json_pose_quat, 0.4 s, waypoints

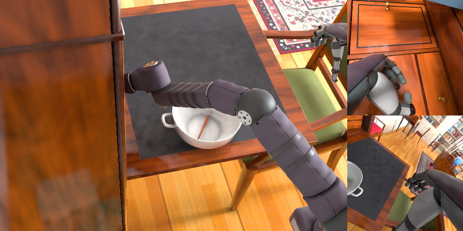R 480 94 402, 0 0 -100, 100 0 0, 114, tips 15 -24 137, 21 109 141, 4 109 141, -13 110 136, -28 111 118. L 622 752 136, -42 67 -61, -82 -57 -7, 9, tips 16 -24 121, 16 -61 123, 6 -35 80, -9 -32 70, -22 -31 62. Camera -245 785 1336, 54 -20 -82, -24 -97 7
{"right": {"position": [0.480, 0.094, 0.402], "rotation": [0.000, -0.707, -0.707, 0.001], "gripper": 0.114, "thumb": [0.015, -0.024, 0.137], "index": [0.021, 0.109, 0.141], "middle": [0.004, 0.109, 0.141], "ring": [-0.013, 0.110, 0.136], "little": [-0.028, 0.111, 0.118]}, "left": {"position": [0.622, 0.752, 0.136], "rotation": [0.230, -0.803, 0.402, 0.376], "gripper": 0.009, "thumb": [0.016, -0.024, 0.121], "index": [0.016, -0.061, 0.123], "middle": [0.006, -0.035, 0.080], "ring": [-0.009, -0.032, 0.070], "little": [-0.022, -0.031, 0.062]}}

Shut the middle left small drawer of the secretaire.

{"left": {"position": [0.621, 0.757, 0.135], "rotation": [0.231, -0.803, 0.401, 0.375], "thumb": [0.017, -0.025, 0.122], "index": [0.015, -0.061, 0.123], "middle": [0.007, -0.035, 0.080], "little": [-0.022, -0.032, 0.062]}}
